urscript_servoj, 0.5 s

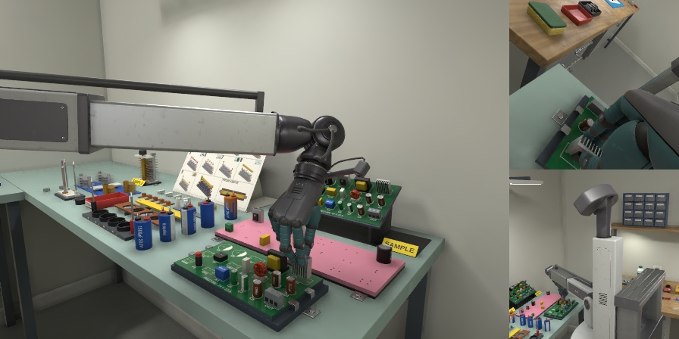R joints 30 86 288 -22 -110 138, 619 -420 56, 8 0 -100, -98 -16 -8, 10, tips 14 35 121, 23 60 122, 7 59 123, -8 29 64, -17 31 56. Torso joints 691. Base. Camera 204 -771 312, 64 74 -18, 76 -65 0
servoj([0.5300, 1.5011, 0.288, -0.3835, -1.9280, 2.4034])
rq_move(227)
set_thumb([0.014, 0.035, 0.121])
set_index([0.023, 0.060, 0.122])
set_middle([0.007, 0.059, 0.123])
set_ring([-0.008, 0.029, 0.064])
set_little([-0.017, 0.031, 0.056])
set_torso([0.691])
set_base([0.000, 0.000, 0.0000])

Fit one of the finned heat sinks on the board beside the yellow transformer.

servoj([0.5290, 1.4901, 0.289, -0.3866, -1.9184, 2.4064])
rq_move(255)
set_thumb([0.014, 0.040, 0.119])
set_index([0.023, 0.058, 0.121])
set_middle([0.007, 0.056, 0.122])
set_ring([-0.008, 0.029, 0.063])
set_little([-0.017, 0.031, 0.057])
set_base([0.000, 0.000, -0.0001])
